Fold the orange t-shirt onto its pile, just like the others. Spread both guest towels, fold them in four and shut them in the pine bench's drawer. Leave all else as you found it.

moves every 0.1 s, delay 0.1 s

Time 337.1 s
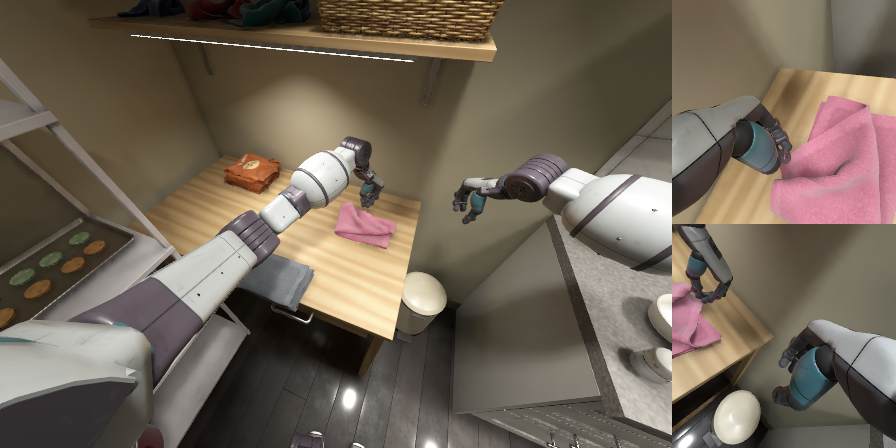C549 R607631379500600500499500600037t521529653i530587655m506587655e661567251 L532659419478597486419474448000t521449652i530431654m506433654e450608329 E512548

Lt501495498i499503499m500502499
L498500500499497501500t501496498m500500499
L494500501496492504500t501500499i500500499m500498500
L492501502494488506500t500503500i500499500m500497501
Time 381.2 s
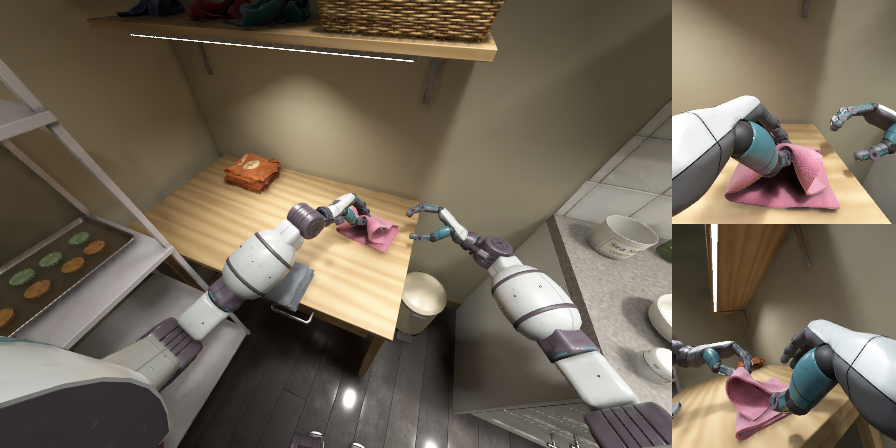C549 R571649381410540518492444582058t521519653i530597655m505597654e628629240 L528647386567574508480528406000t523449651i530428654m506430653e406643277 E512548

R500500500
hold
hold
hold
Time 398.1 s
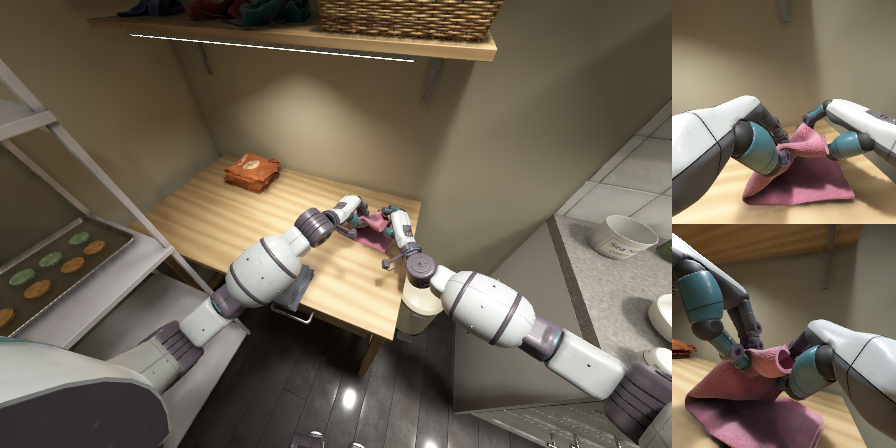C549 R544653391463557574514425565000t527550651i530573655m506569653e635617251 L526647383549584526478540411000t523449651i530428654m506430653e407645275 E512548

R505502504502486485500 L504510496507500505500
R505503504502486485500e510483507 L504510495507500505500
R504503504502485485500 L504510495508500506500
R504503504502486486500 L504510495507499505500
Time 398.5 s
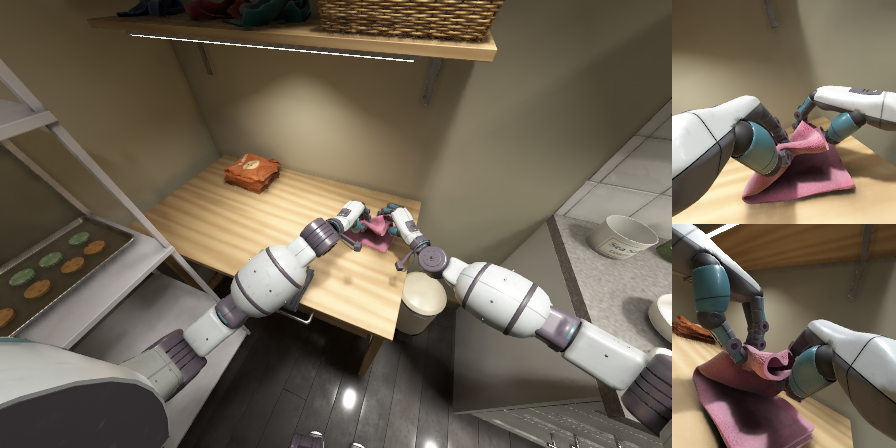C549 R546654392462562568485423562000t528550651i530573655m505569652e639611253 L527651382543584534474547416000t523449651i530428654m506430653e410647271 E512548

R504502503501490490500 L503507497505499503500
L501503499
R500499500
hold
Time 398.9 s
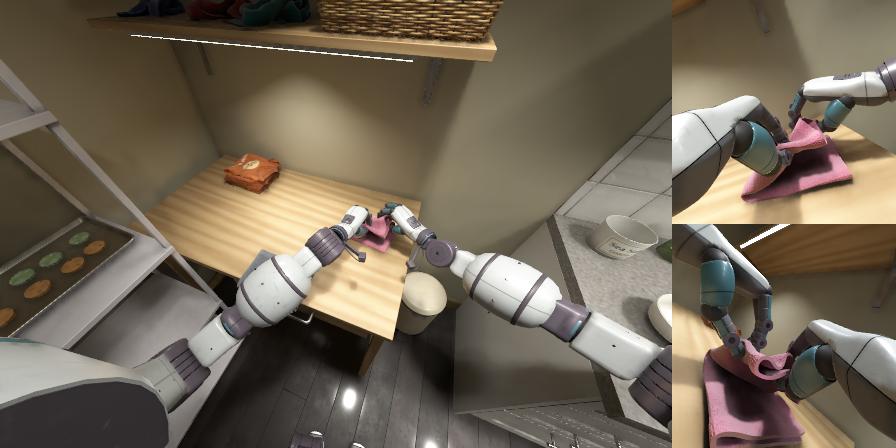C549 R548655394462567565466425557000t528550651i530573655m505568652e641608255 L528654381538583540473552419000t523449651i530428654m506430653e412650268 E512548

hold
hold
R502503500 L501502499501500501500
R503505500501499501500 L502505497
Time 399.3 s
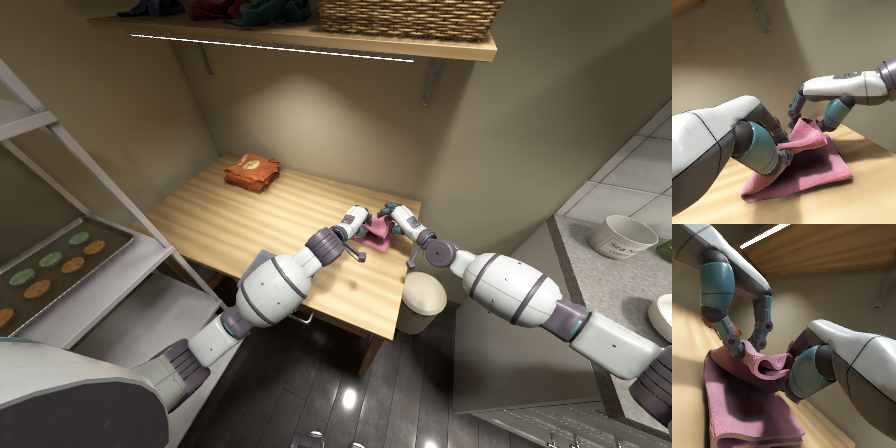C549 R548655393462567564466425558000t528550651i530573655m505568652e641608255 L529654381538583540473552419000t523449651i530428654m506430653e412650267 E512548

R504507500 L503508496502500502500
R504506500501498500500 L503507496
R504507499501498500500 L503507497502500502500
R504506500501498501500 L503507497
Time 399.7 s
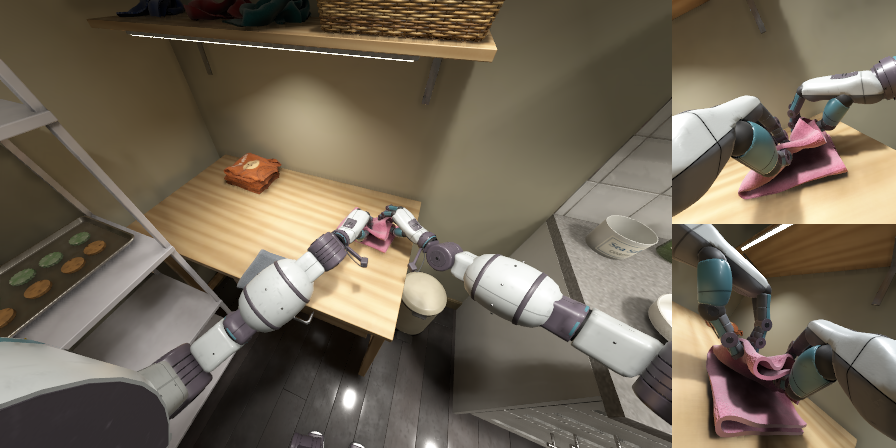C549 R549658393461566564466425556000t528550651i530573655m505568652e641606256 L529656380537583542472553420000t523449651i530428654m506430653e414651265 E512548

R504508500501498501500 L503508496502500501500
R504506500 L502507496502500501500
R504506499501498500500 L502507496502500502500
R505506499 L503506497i499519493e501501498
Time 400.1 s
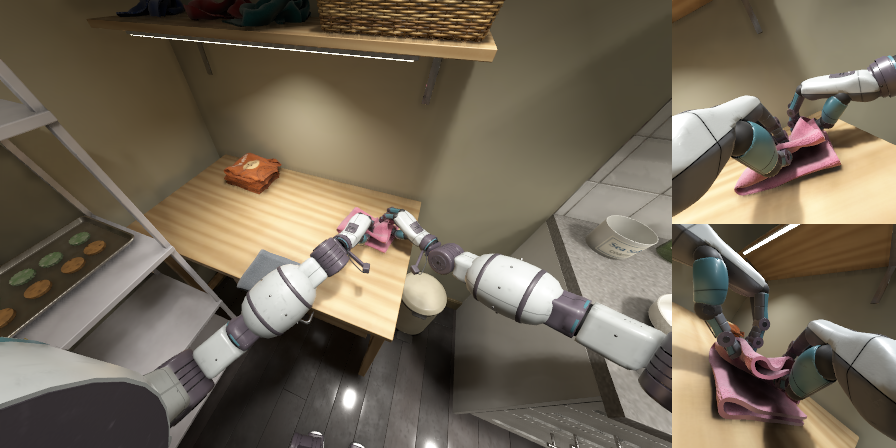C549 R550660393458564564465423554000t528550651i530573655m505568652e642603259 L531659379535582545471555422000t523449651i530428654m506430653e415652262 E512548

R505506500501498501500 L503507496502500501500
R504506501t496519493i500483494m501497499 L502507497502500501500t501480492
Rt495513496i500487496m501499500 L502505497m500507498
R500499502t495511496i500488496 L500501498500500501500
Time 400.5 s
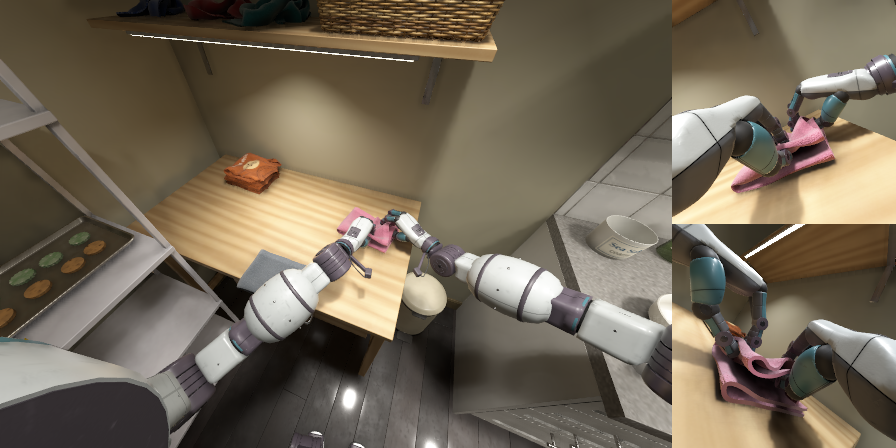C549 R552663393456563564465422552000t529550652i530573655m506569653e642600261 L532662378534582547470556423000t523449651i530428655m506430653e417653260 E512548

R498496502t494506498i499491497m500501500 Lt501479491m500507497
R498495503t493499500i500496499m500502501 L499500499i499520492
R499496503t493491501i500503499m500506501
R499496503t493493501i500500499m500503501
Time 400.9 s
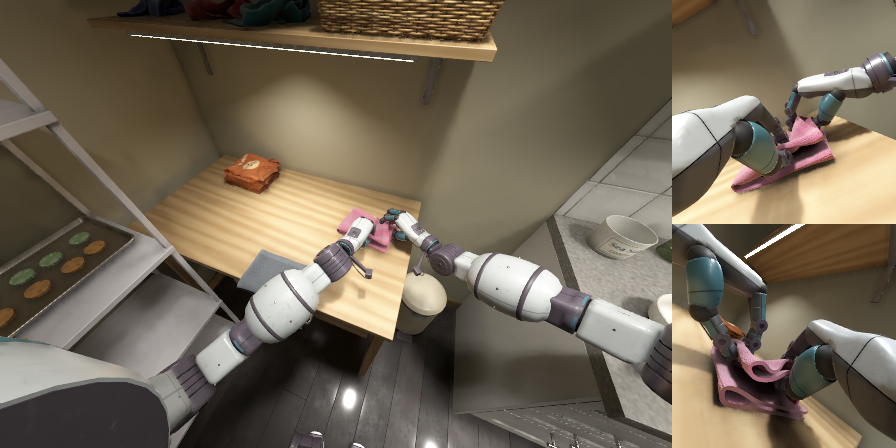C549 R551662393456563564465422552004t526547653i530573655m506572654e642600261 L532662377533582547470556423000t523449651i531428655m506431653e417653260 E512548

R498496502t495492500i500505500m500505500
R498496501i500502500m500502500
R502497500t500495500i500505500m500505500
R508498499501499500500t501499500i500502500m500502500
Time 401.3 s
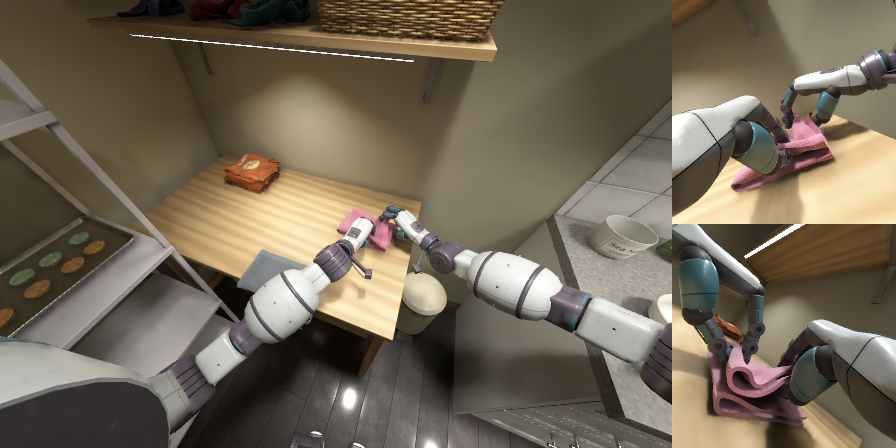C549 R550660394456563564465422552018t520538653i530576654m506576654e642600261 L532662377533582547470556423000t523449651i531429655m506431653e417653260 E512548

R511499498t501497500i500504500m500504500
R511499498t501498500m500502500
R510500497500499501500t501496500i500504500m500504500
R510500497t500498500i500502500m500502500 L500500500
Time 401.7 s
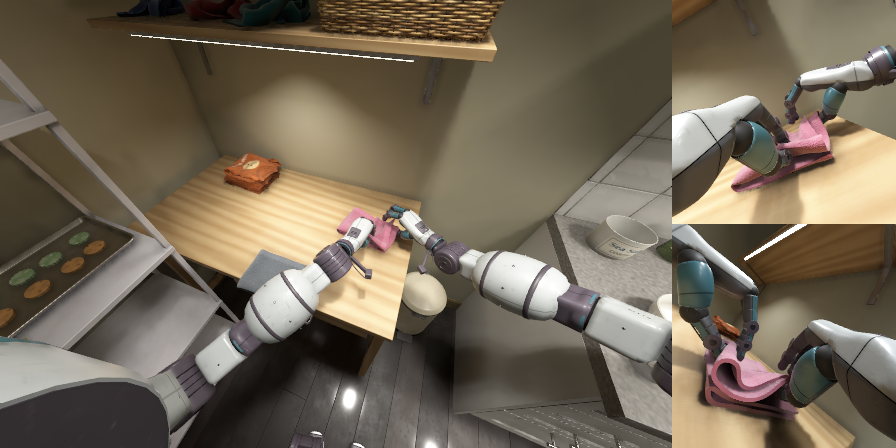C549 R554660393456563564464422551025t521535653i530580654m506580654e644598261 L532662377533582546470556423000t523449651i531429655m506431653e417653260 E512548

R511499498t500497500i500503500m500503500
R510499497
R511498498500499500500
R510499497t500499500i500501500m500501500
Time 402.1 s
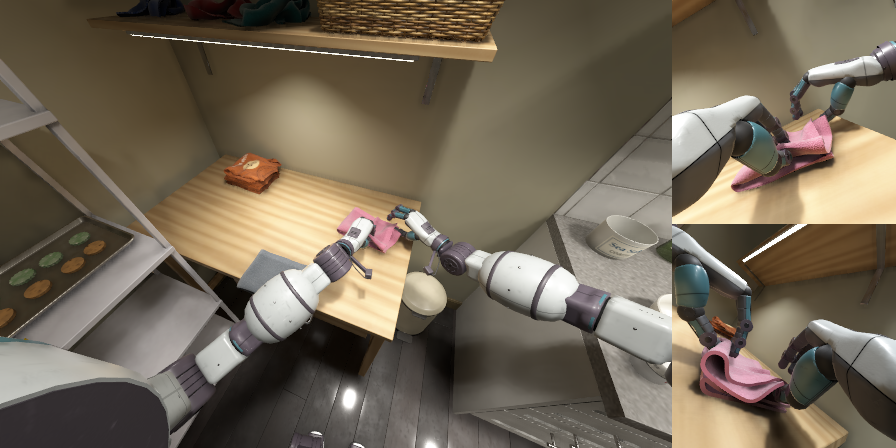C549 R559659392455562564464422551031t521533653i530584654m506584654e646595260 L532662377533582546470556423000t523449651i531429655m506431653e417653260 E512548

R510500498t500499500
R510500497500499500500t500498500i500501500m500501500
R511499498
R511497498m500501500
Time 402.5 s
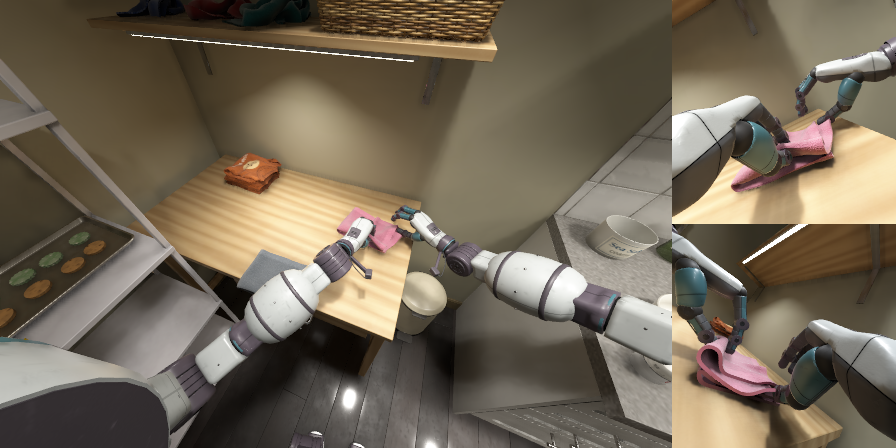C549 R562659391454562563464422551032t521532653i530584654m506584654e648593260 L532662377533582546470556423000t523449651i531429655m506431653e417653260 E512548

R509496497
R508491496499501499500e507490496
R507488496498501499500e509488494
R507487496498501498500
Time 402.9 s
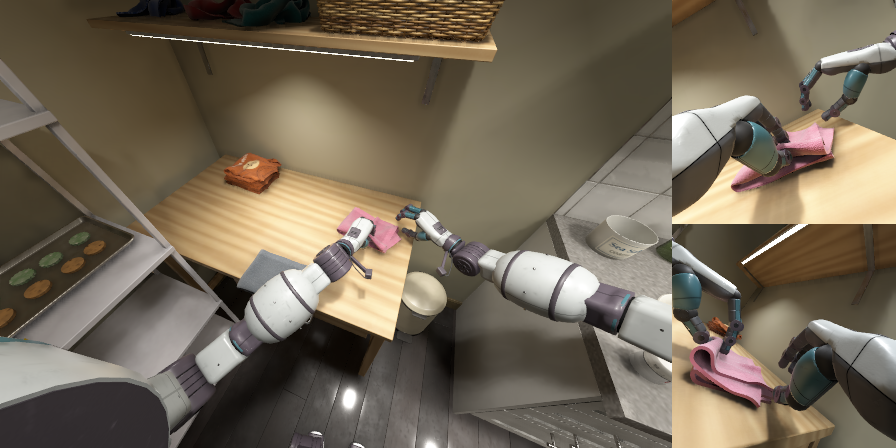C549 R566657390455563563464422551034t521531653i530585654m506585654e650590258 L532662377533582546470556423000t523449651i531429655m506431653e417653260 E512548

R507488496498501499500
R508488496498501499500
R508488496498501499500
R507489496498501498500
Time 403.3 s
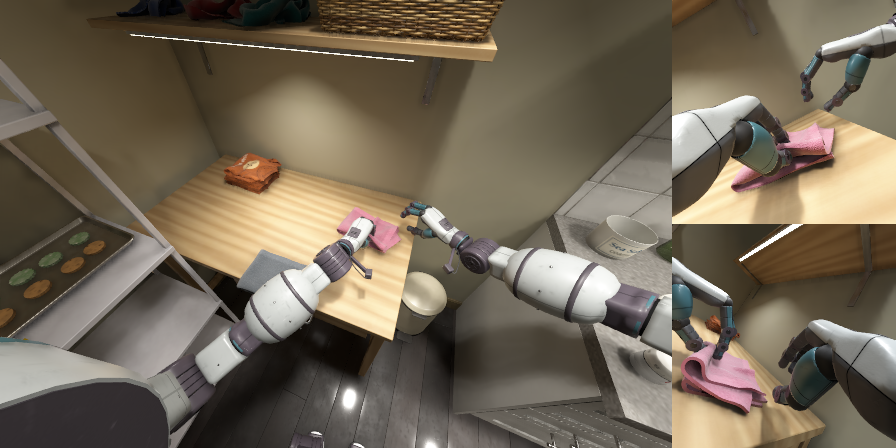C549 R569652388456565562463424554034t521531653i530585654m506585654e654586255 L532662377533582546470556423000t523449651i531429655m506431653e417653260 E512548

R505493497
hold
hold
hold
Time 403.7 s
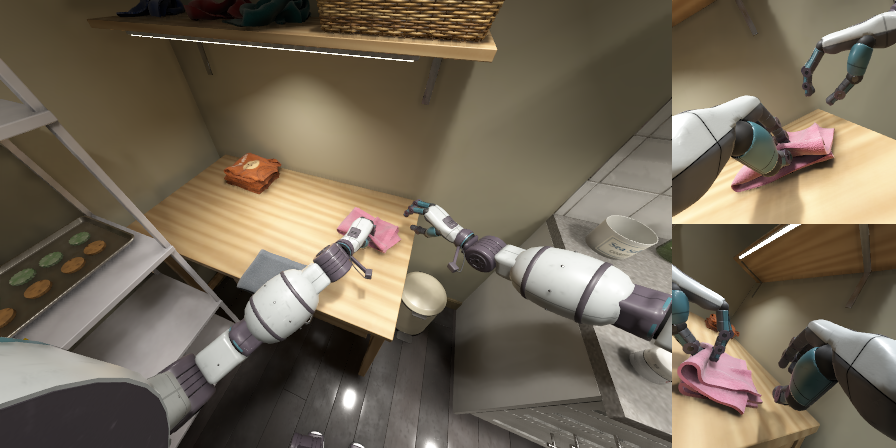C549 R571649387458567561462426555034t521531653i530585654m506585654e655584252 L532662377533582546470556423000t523449651i531429655m506431653e417653260 E512548

hold
hold
R496504497
R491508493499500500500
R489512491
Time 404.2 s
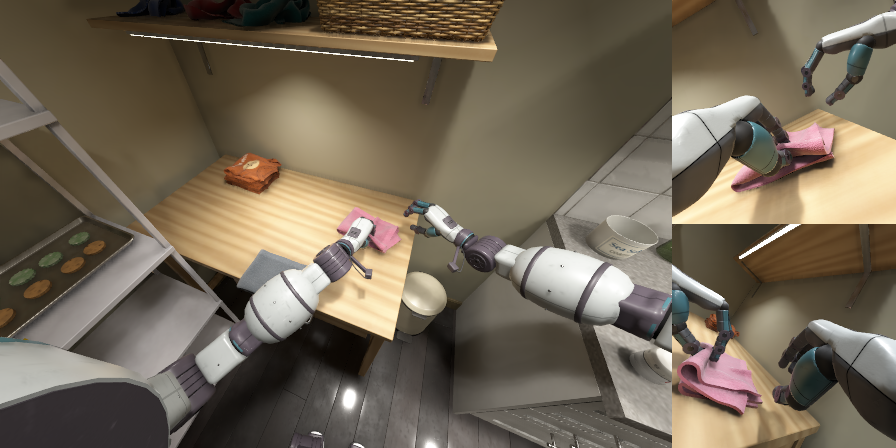C549 R571650387458567562462426555034t521531653i530585654m506585654e655584252 L532662377533582546470556423000t523449651i531429655m506431653e417653260 E512548

R489511492499500499500i500501500
R490510493499500499500
R491510494499500499500
R493510496499500499500
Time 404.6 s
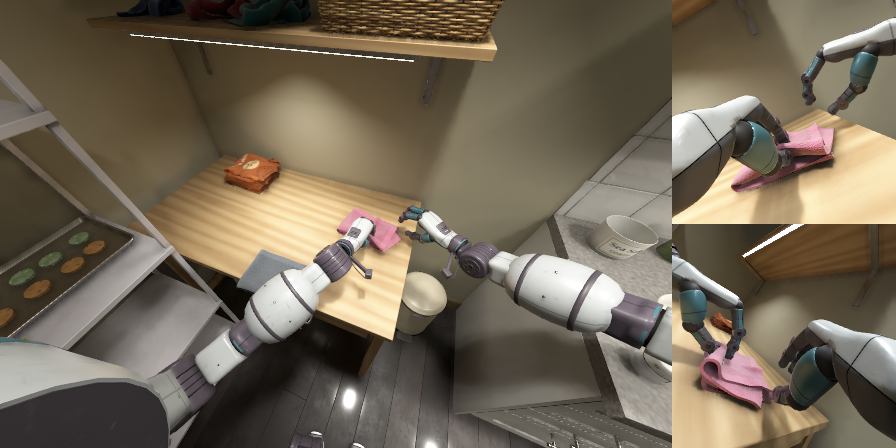C549 R567654384459568560462427556034t521531653i530586654m506585654e654588251 L532662377533582546470556423000t523449651i531429655m506431653e417653260 E512548

R494510498
R495509500499500499500
R495511500498500499500
R495509500e496502505
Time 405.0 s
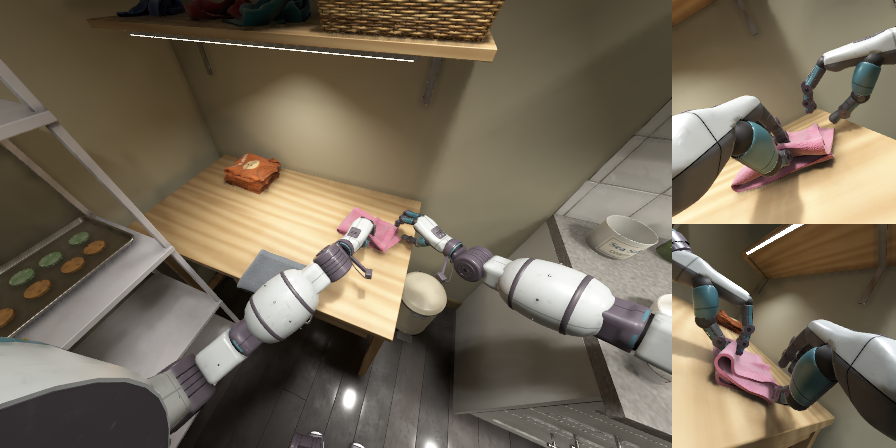C549 R564658382459569559461428557035t521530653i530586654m506585654e653592250 L532662377533582546470556423000t523449651i531429655m506431653e417653260 E512548

R495509500499500499500
R496508501499500499500
R496510501498500499500
hold
